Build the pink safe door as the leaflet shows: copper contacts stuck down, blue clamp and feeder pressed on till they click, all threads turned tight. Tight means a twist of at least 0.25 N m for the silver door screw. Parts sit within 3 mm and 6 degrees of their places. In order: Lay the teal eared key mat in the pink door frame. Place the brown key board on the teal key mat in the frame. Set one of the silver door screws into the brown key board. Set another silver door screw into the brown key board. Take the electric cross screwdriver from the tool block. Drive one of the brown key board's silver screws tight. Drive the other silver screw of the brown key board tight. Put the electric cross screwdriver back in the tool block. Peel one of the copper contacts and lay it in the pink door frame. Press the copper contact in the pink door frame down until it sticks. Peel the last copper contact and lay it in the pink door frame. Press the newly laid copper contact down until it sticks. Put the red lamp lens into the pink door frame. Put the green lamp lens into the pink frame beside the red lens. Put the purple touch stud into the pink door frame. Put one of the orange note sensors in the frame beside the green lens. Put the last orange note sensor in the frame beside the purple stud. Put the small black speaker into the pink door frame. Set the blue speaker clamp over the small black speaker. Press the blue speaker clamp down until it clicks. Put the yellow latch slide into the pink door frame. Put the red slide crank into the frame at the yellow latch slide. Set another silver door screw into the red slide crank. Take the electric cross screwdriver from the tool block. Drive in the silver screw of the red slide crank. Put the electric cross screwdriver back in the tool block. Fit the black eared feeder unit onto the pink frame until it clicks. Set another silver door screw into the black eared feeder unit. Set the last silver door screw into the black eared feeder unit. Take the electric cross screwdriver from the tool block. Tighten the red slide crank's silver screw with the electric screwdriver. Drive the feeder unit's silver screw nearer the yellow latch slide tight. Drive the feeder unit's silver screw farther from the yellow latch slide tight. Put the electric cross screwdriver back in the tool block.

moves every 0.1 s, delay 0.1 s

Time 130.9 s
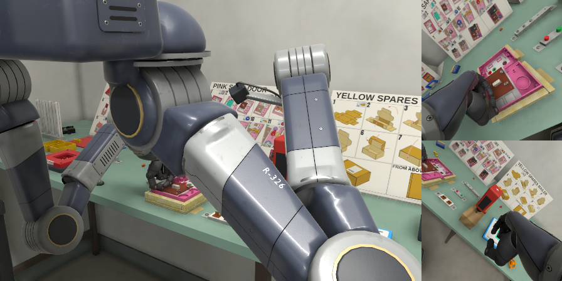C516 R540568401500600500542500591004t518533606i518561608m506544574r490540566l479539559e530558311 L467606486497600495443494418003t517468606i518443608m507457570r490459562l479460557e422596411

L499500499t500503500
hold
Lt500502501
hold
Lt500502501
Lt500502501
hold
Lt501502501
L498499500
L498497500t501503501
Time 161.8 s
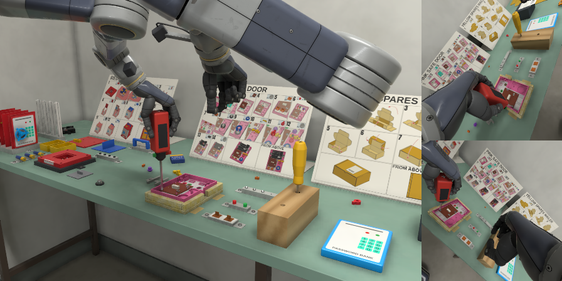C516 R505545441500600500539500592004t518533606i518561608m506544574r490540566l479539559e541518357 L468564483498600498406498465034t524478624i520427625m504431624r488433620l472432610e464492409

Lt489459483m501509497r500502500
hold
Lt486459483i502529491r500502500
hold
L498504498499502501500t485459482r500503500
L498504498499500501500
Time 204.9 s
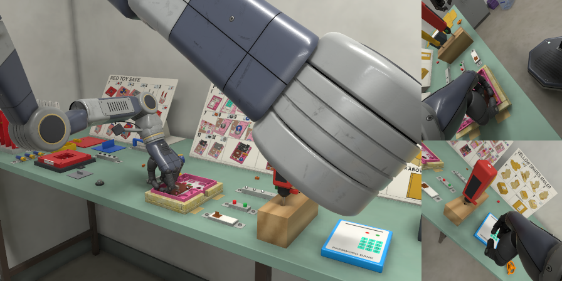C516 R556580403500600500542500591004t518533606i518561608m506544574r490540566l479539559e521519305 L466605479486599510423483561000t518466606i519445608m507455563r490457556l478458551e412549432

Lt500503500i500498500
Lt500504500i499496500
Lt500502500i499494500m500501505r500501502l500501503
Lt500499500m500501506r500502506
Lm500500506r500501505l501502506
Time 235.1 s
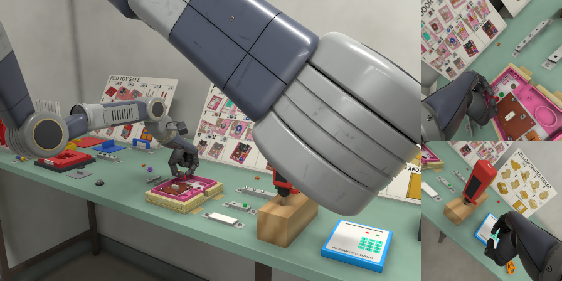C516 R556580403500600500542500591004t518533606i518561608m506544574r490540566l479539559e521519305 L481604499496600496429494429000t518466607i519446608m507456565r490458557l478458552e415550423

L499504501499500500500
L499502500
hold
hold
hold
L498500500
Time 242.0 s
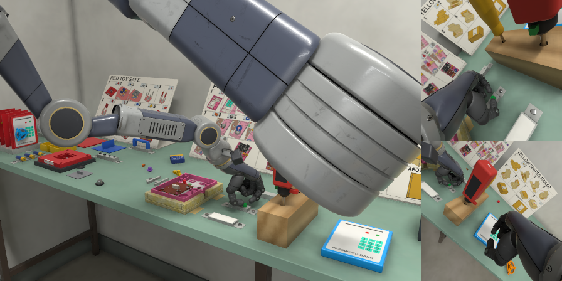C516 R556580403500600500542500591004t518533606i518561608m506544574r490540566l479539559e521519305 L522609466500600500413500450007t518469607i518437608m507456574r490459566l479461559e429543422

hold
hold
Lt500495500i501505500
hold
Li500505500
Lt500503500i500505500
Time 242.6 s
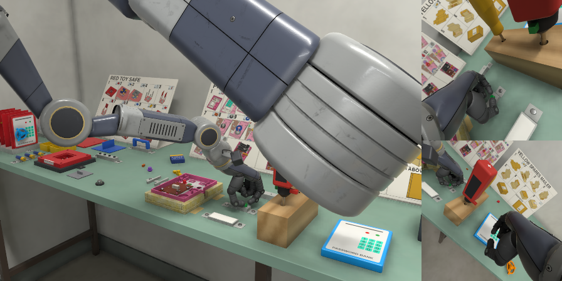C516 R556580403500600500542500591004t518533606i518561608m506544574r490540566l479539559e521519305 L523609466500600500413500450000t518465607i519442608m507456574r490459566l479461559e429543422

Li500505500
Lt500503499i501506499
Lt500499499i500501499
Lt500496498i500502498m500500498r500500498l500500498
Lt500497499i500501499m500500497r500500497
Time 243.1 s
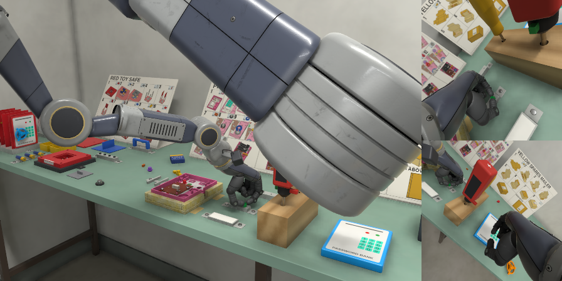C516 R556580403500600500542500591004t518533606i518561608m506544574r490540566l479539559e521519305 L523610466500600500413500450001t518467606i519446608m507456574r490460566l479461559e429543422

Lm500500497r500500497l500500497
Li501503499m500500497r500500497
Lm500500497l500499498
Lr500499498
hold
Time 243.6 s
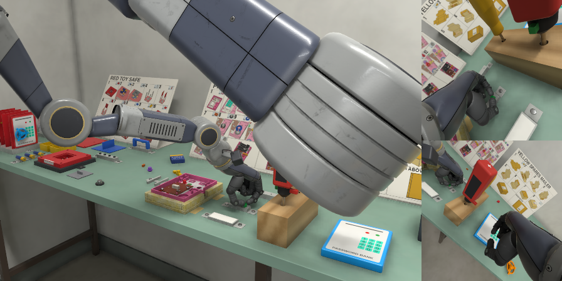C516 R556580403500600500542500591004t518533606i518561608m506544574r490540566l479539559e521519305 L523609466500600500413500450000t518466606i519446608m507456569r490459561l478460555e429543422

hold
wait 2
L498498500
hold
L499497499
L499496499
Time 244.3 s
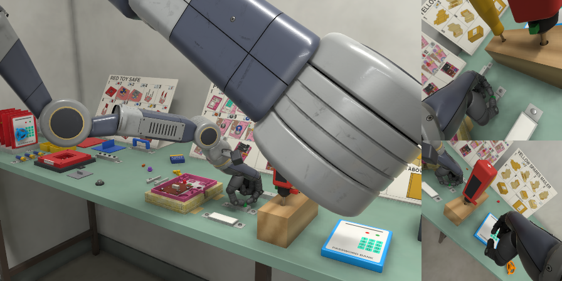C516 R556580403500600500542500591004t518533606i518561608m506544574r490540566l479539559e521519305 L522609466500600500413500450000t518466606i519446608m507456568r490459561l478459555e429544422

L499493499
L499488500
L498481500
L496472501500499500500e500501495
L490469507500496500500
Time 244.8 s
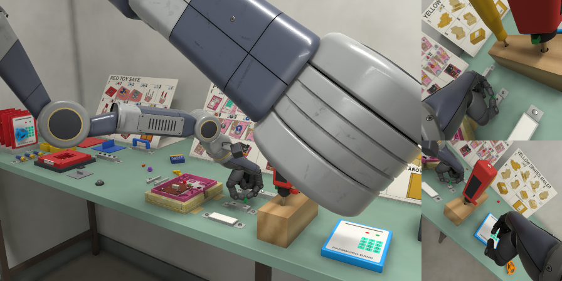C516 R556580403500600500542500591004t518533606i518561608m506544574r490540566l479539559e521519305 L522601466500600501413500450000t518466606i519446608m507456568r490459561l478459555e428544420

L480471516499492501500
L470480523499489501500
L465491528499488501500t500498499i500503498
L462499530499488501500m500500499r500500499l501500499
L462501529499489501500
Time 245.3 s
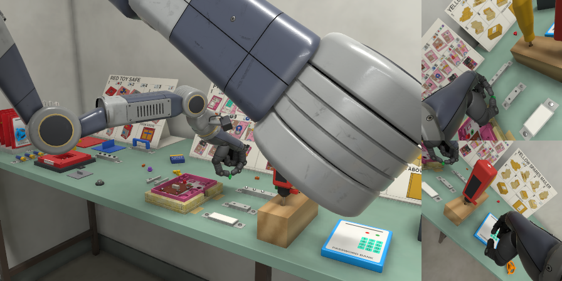C516 R556580403500600500542500591004t518533606i518561608m506544574r490540566l479539559e521519305 L507592478499600499425498434000t518466607i519446608m507456568r490459561l478459555e422548420

L462501529499489501500t500499499
L463501529499489501500
L464503528499489501500
L467506526499490501500
L475510519499492501500
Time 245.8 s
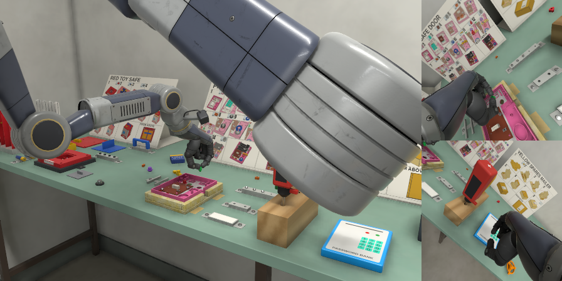C516 R556580403500600500542500591004t518533606i518561608m506544574r490540566l479539559e521519305 L488594494498600496440496420000t518466607i519446608m507456568r490459560l479459554e416550421

L487514509
L496515502
L499512500
L499508500501500500500
L499504500
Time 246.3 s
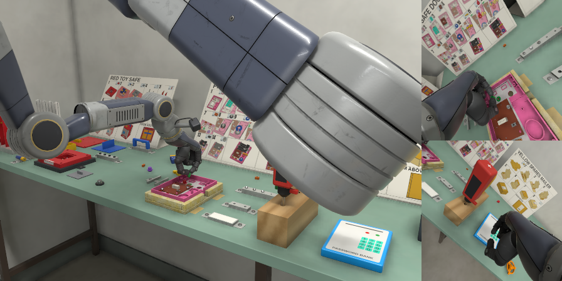C516 R556580403500600500542500591004t518533606i518561608m506544574r490540566l479539559e521519305 L485601496497600496442495418000t518466607i519446608m507456568r490459560l479459554e416550422

hold
L499500499
hold
hold
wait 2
L498501500
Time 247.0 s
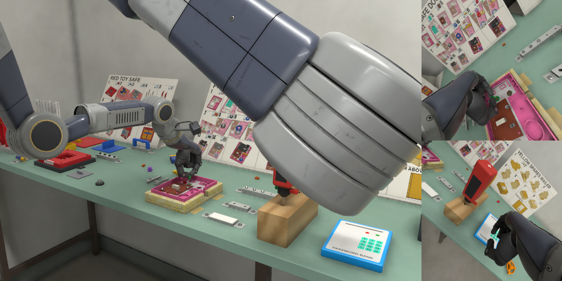C516 R556580403500600500542500591004t518533606i518561608m506544574r490540566l479539559e521519305 L485601496497600496442496418000t518466607i519446608m507456568r490459560l479459554e415550422

L499504500
L499506501500500501500
L499506501
L499505500
L499503500
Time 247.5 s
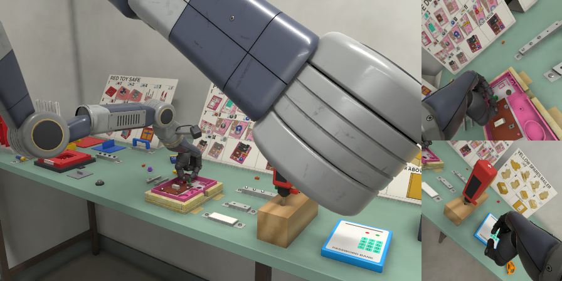C516 R556580403500600500542500591004t518533606i518561608m506544574r490540566l479539559e521519305 L485605497496600496442495418000t518466607i519446608m507456568r490459560l479459554e416550422

hold
hold
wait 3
L500499499500499500500
hold
L499500500
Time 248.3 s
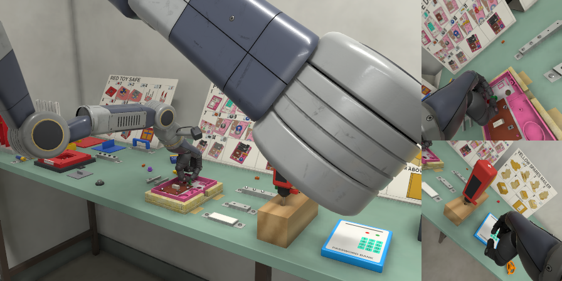C516 R556580403500600500542500591004t518533606i518561608m506544574r490540566l479539559e521519305 L485605497496600496443495418000t518466607i519446608m507456568r490459560l479459554e416550422

hold
hold
hold
L498499499500501500500
hold
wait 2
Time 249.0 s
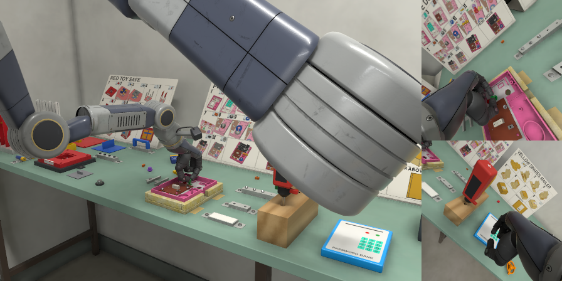C516 R556580403500600500542500591004t518533606i518561608m506544574r490540566l479539559e521519305 L485605497496600496442495418000t518466607i519446608m507456568r490459560l479459554e416550422

hold
L499500500500500502500
L499500501501500503500
L499501501
L499502500
hold
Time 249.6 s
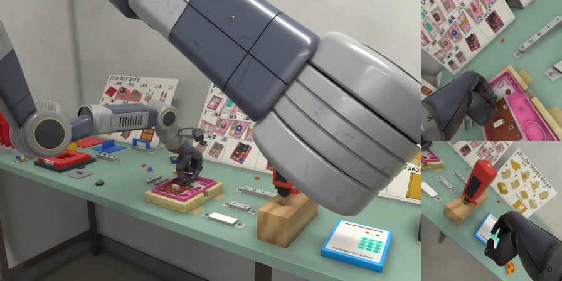C516 R556580403500600500542500591004t518533606i518561608m506544574r490540566l479539559e521519305 L485606497493600497443494418000t518466607i519446608m507456568r490459560l479459554e417550423

L498501500
L498502499
hold
L499500500
Li500502499
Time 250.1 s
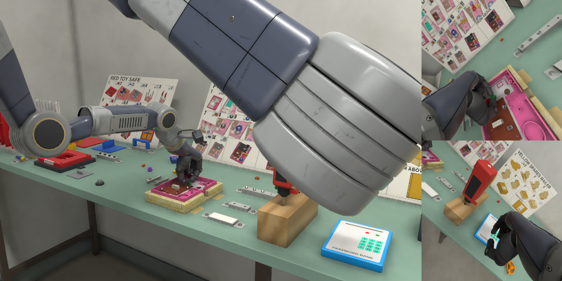C516 R556580403500600500542500591004t518533606i518561608m506544574r490540566l479539559e521519305 L485606497493600497443494418000t518466607i519446608m507456568r490459560l479459554e417550423

hold
hold
hold
Li500501499
Lt500499500i500500499
Lt500502500i500498500
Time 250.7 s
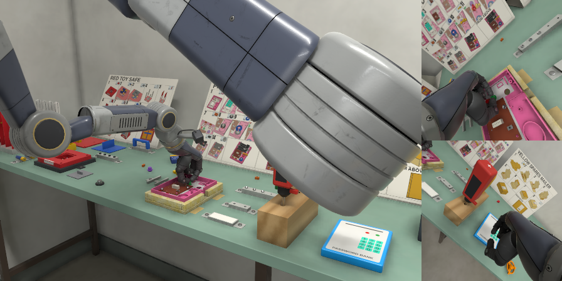C516 R556580403500600500542500591004t518533606i518561608m506544574r490540566l479539559e521519305 L485606497493600497443494418000t518466607i519446607m507456568r490459560l479459554e417550423

Lt500503500i500497500
Lt500504500i499496501
Lt500501500
Lt500499500i499496501
Li499496501
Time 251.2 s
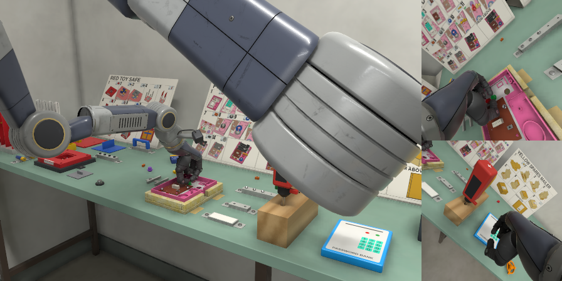C516 R556580403500600500542500591004t518533606i518561608m506544574r490540566l479539559e521519305 L485606497493600497443494418003t518468607i519444607m507456568r490459560l479459554e417550423

Li499496501
Li499495502
hold
Li499495502
Li499495502
hold
Li499494502
R495498497 L500499501
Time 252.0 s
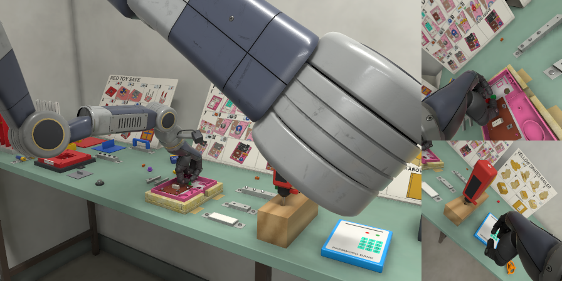C516 R555580403500600500542500591004t518533606i518561608m506544574r490540566l479539559e522519305 L484606497493600498443494418003t518468607i519443607m507456568r490459560l479459554e416550422

R487496490 L500496501
R480487492 L500490501
R475475504 L499481500i499495502
R472467514 L499470500i500498500m500500501r500500501l500500501e506498499
R471465517 L499460500t500499500i500501499m500500504r500500502l500501502
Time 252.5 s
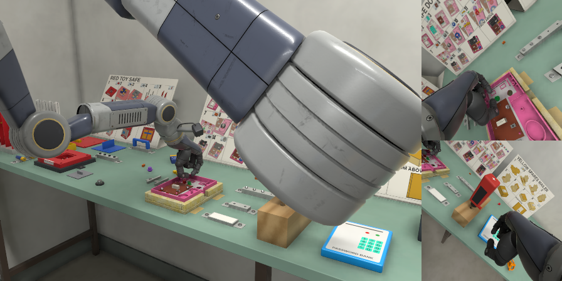C516 R544568405500600500542500591004t518533606i518561608m506544574r490540566l479539559e519519303 L485596497494600497443494418006t518468607i518437609m507456568r490459561l479460555e417550422

R472465517 L499452500m500500505l500501504
R472465516 L499448500m499500504r500500502l500502503
R471465516 L499446500i500501500r500500502l500501502
R471465517e525494527 L499445500m500500502r500500502l500500502
R472465517e528491532 L499454500r500500502
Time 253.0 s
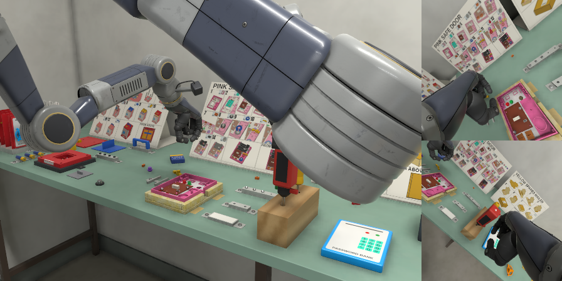C516 R530551413500600500543500591004t518533606i518561608m506544574r490540566l479539559e528518313 L485570497494600498443494418004t518467607i518438608m506456573r490459564l478461559e423546424

R472465517e528489537 L499470500m500500501r500500502
R471466517e528487542 L498484500
R471466517 Lr500501501
R475471514
R483480509
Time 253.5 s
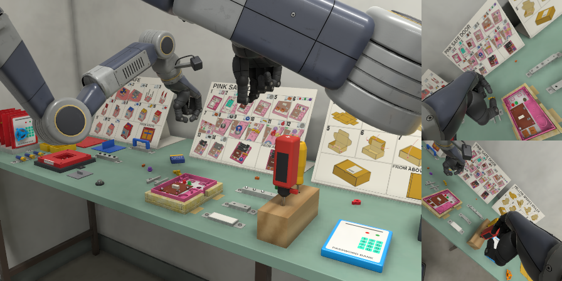C516 R516533422500600500542500591004t518533606i518561608m506544574r490540566l479539559e543511335 L485562497493600497443494418004t518467607i518439608m506456574r490460566l478461560e426545426

R491489504
R496496501 L499499499
hold
hold
hold
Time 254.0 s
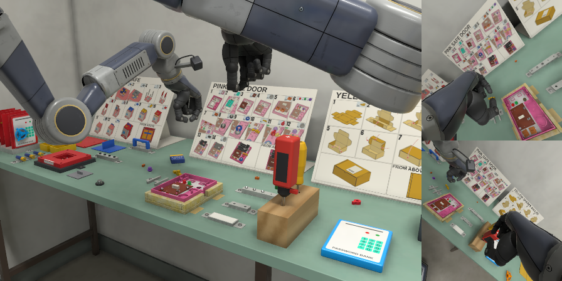C516 R514531423500600500542500591004t518533606i518561608m506544574r490540566l479539559e544509339 L485562497493600497443494418004t518467607i518439608m506456574r490460566l478461560e426545426

R498501500 L499502500
R498507500e500506500 L499508500e502506500
R499515499e500515500 L498515499e502515500
R499522499e500522500 L499522499e501521500
R499526500e498525499 L499526500e500522500
R499525500e499524499 L499524500e500521500
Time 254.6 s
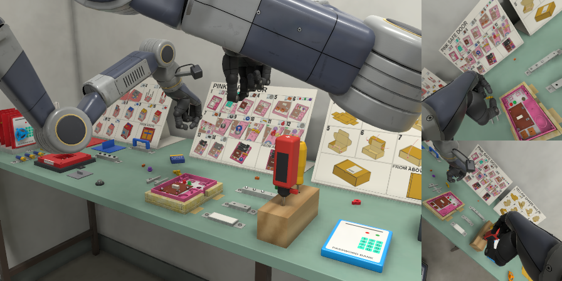C516 R514539423500600500542500591004t518533606i518561608m506544574r490540566l479539559e544518338 L485570497493600497443494418004t518467607i518439608m506456574r490460566l478461560e426553426

R498522499e500522500 L498521500e500520501
R498519499e501520501 L498519499e501520501
R499518499e501520502 L498519499e501520502
R499515500e502518504 L499515500e503519502
R499508500e502511504 L499508500e504512503
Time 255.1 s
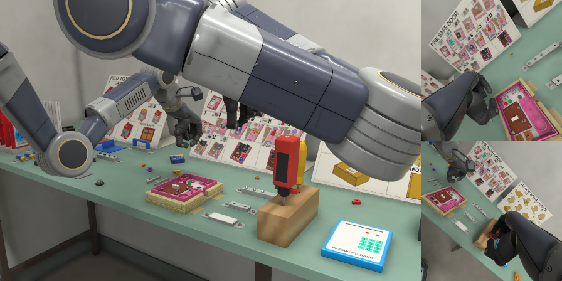C516 R514551423500600500542500591004t518533606i518561608m506544574r490540566l479539559e544529338 L485582497493600497443494418004t518467607i518439608m506456574r490460566l478461560e426564426

R498502500
hold
hold
hold
L498501502t500501500i500499500
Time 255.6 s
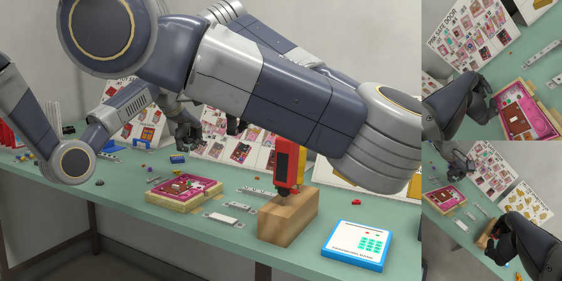C516 R514552423500600500542500591004t518533606i518561608m506544574r490540566l479539559e544530339 L485583497493600497443494418004t518467607i518439608m506456574r490460566l478461560e427566426

L491502510t500504500i500497500
L482504520500500499500i500497499
L473506529
L467507535500500498500
L465507538501500498500
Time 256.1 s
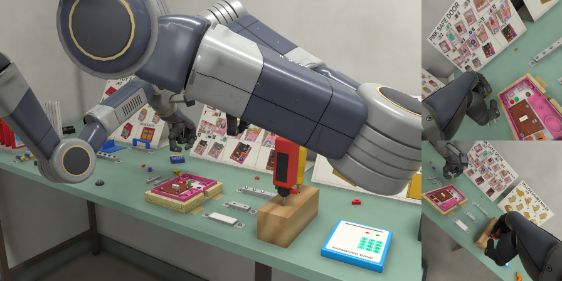C516 R514552423500600500542500591004t518533606i518561608m506544574r490540566l479539559e544530339 L474586509495600497443494418009t518471607i518436607m506456574r490460566l478461560e424566431

L466507538501500498500
L466508538
L466508538501500499500
L466507538501500498500
L466508538501500498500
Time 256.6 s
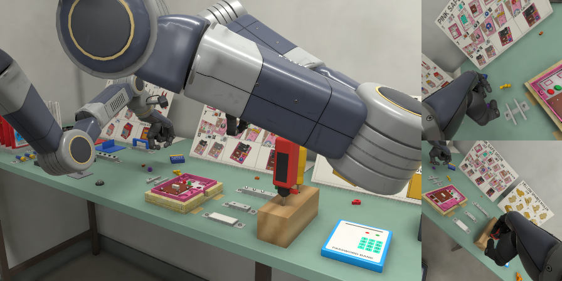C516 R514552423500600500542500591004t518533606i518561608m506544574r490540566l479539559e544530339 L458590528497600498442496418009t518471607i518436607m506456574r490460566l478461560e421563442

L467511537501499498500
L469514533
L478514522501500499500
L489511511
L496506503e502498501
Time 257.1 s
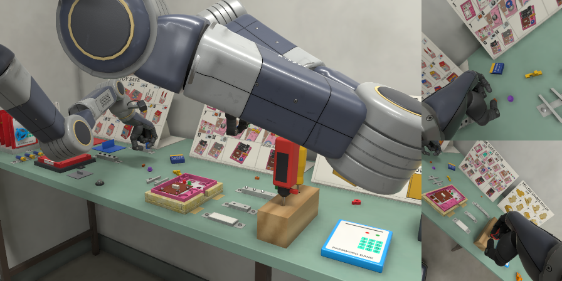C516 R514552423500600500542500591004t518533606i518561608m506544574r490540566l479539559e544530339 L444597545500600498442498418009t518471607i518436607m506456574r490460566l478461560e417559451

L499501500
L500500499501500500500
hold
hold
hold
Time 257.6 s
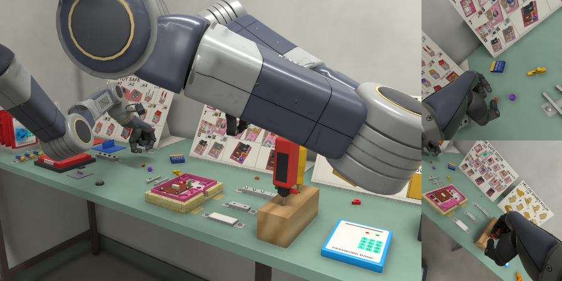C516 R514552423500600500542500591004t518533606i518561608m506544574r490540566l479539559e544530339 L444598546500600499442499418009t518471607i518436607m506456574r490460566l478461560e418559451

hold
L500499499
hold
L500499499
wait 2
L506506493
L512514487
L513519486
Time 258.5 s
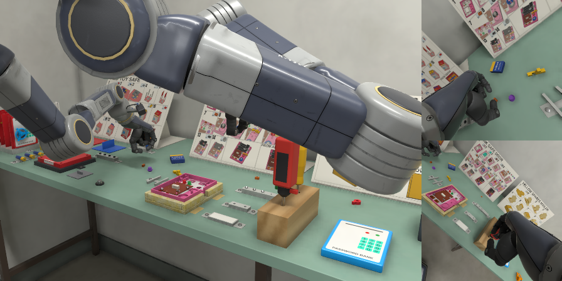C516 R514552423500600500542500591004t518533606i518561608m506544574r490540566l479539559e544530339 L446600544500600499442499418009t518471607i518436607m506456574r490460566l478461560e418561448

L511519488
L506517492
L501513497501499499500
L499509500
L499505500500500500500
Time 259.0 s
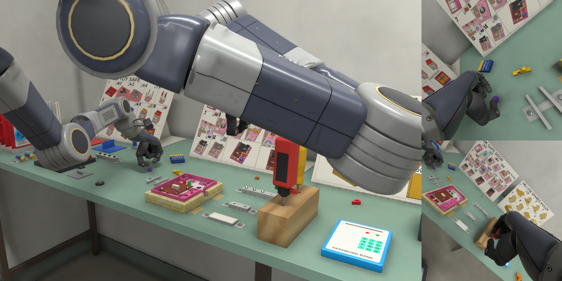C516 R514552423500600500542500591004t518533606i518561608m506544574r490540566l479539559e544530339 L450609540500600500443500418009t518471607i518436607m506456574r490460566l478461560e418563444

hold
hold
hold
L499500499
L499501499
L499502499
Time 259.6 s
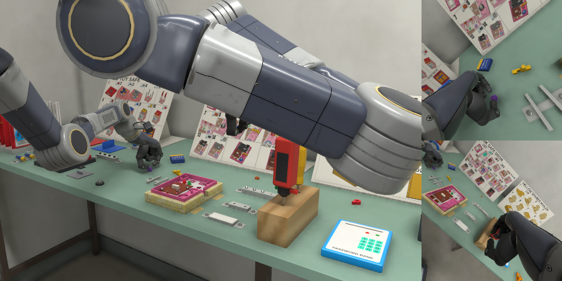C516 R514552423500600500542500591004t518533606i518561608m506544574r490540566l479539559e544530339 L450610540500600500443500418009t518471607i518436607m506456574r490460566l478461560e418563445

L500502499
hold
L499500500
hold
hold
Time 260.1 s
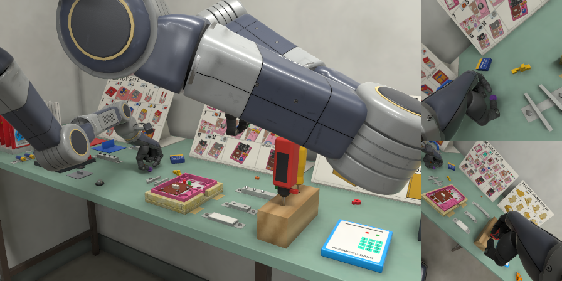C516 R514552423500600500542500591004t518533606i518561608m506544574r490540566l479539559e544530339 L450611540500600500443500418009t518471607i518436607m506456574r490460566l478461560e418563445

hold
Lt500495500i500505501
hold
Li501505500
Lt500498500i501506500
Li501506500
Lt500498500i500505500
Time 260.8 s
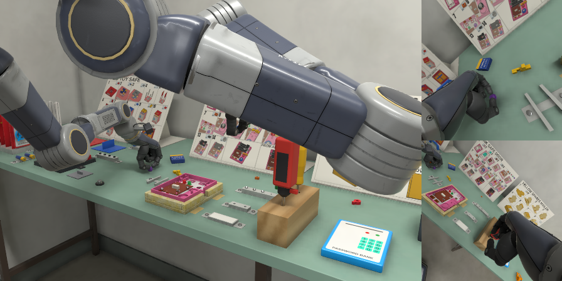C516 R514552423500600500542500591004t518533606i518561608m506544574r490540566l479539559e544530339 L450611540500600500443500418001t518466607i519443609m506457574r490460566l478461560e418563445

Lt500501499i500502499
Lt500497497i500503497m500500499r500499498l501500498
Lt500495496i501506495m500500497r500500497
Lt501494496r500500497l501500497
Lt501493497i502508496m500500497r500500497
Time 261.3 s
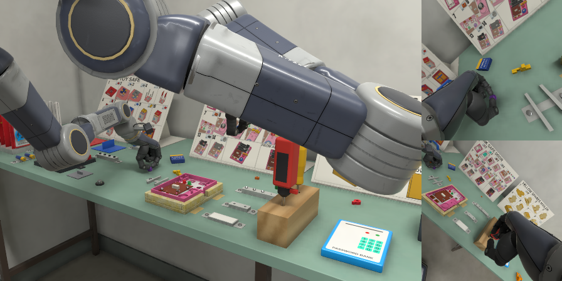C516 R514552423500600500542500591004t518533606i518561608m506544574r490540566l479539559e544530339 L450611540500600500443500418001t518466606i518444608m506456572r490460564l479461558e418563445

Lm500500497r500500497l501500497
Lm500500497r500500497
Lm500500497r500500497l500500498
Lm500500497r500500497l500500498
hold
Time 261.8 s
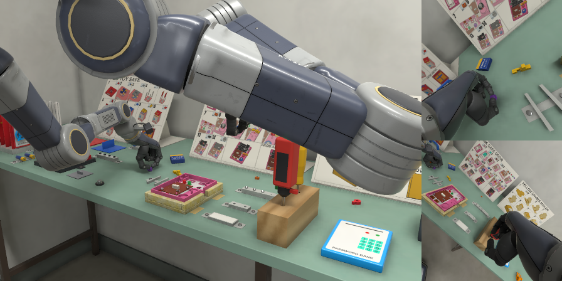C516 R514552423500600500542500591004t518533606i518561608m506544574r490540566l479539559e544530339 L450611540500600500443500418001t518466607i520444609m506456567r491460559l479461554e418563445

Li500507496m500500497r499499498l500499498
hold
hold
L500499499m500499498r500499499l500499499
L500498499
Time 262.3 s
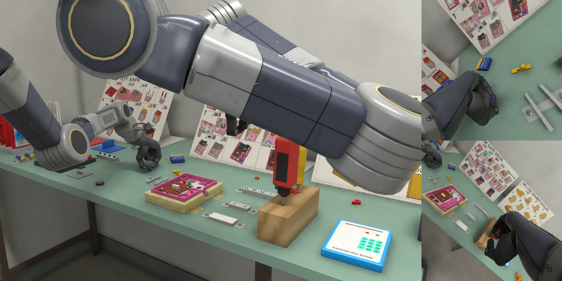C516 R514552423500600500542500591004t518533606i518561608m506544574r490540566l479539559e544530339 L450611540500600500443500418001t518466607i518444609m506456564r490459557l479460552e418563445

L499497499
L499495499r500498499l500499499
L499491499
L499485500
L501477498
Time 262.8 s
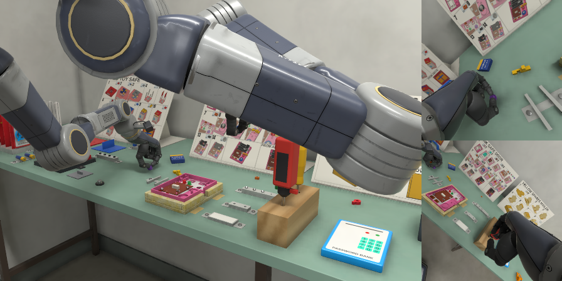C516 R514552423500600500542500591004t518533606i518561608m506544574r490540566l479539559e544530339 L450608540500600500443500418001t518466607i518444609m506455562r490457556l478458551e418563445

L503468494
L510467486
L519473476
L526483467
L530492463
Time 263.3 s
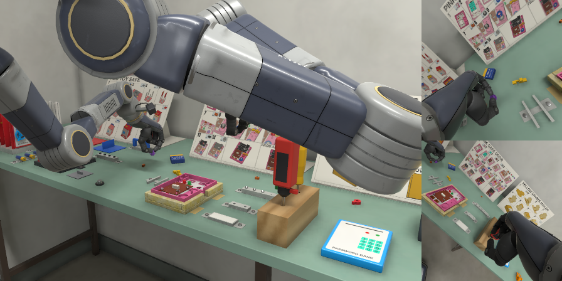C516 R514552423500600500542500591004t518533606i518561608m506544574r490540566l479539559e544530339 L456593532500600500443500418001t518466607i518444609m506455562r490457556l478458550e421564439

L531499462
L531501462
L531501462e503505478
L531501461
L531501461
